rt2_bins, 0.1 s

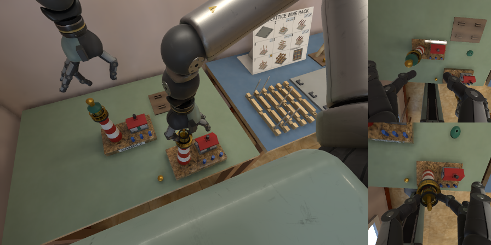R 365 -119 1053, 0 -3 -100, 16 -99 3, 30, tips 0 -26 145, 23 89 140, 0 22 146, -23 78 145. L 585 76 1165, 0 1 -100, 0 -100 -1, 55, tips 0 37 145, 23 -102 129, 0 -36 147, -23 -103 129. Base. Head -21 57. Camera 121 -25 1531, 50 -19 -84, -36 -93 0

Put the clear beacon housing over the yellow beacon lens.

0 128 128 128 128 128 128 224 128 128 128 128 128 128 128 128 128 128 128 128 128 128 128 128 128 128 142 128 128 128 128 128 128 128 128 128 128 128 128 128 128 128 128 128
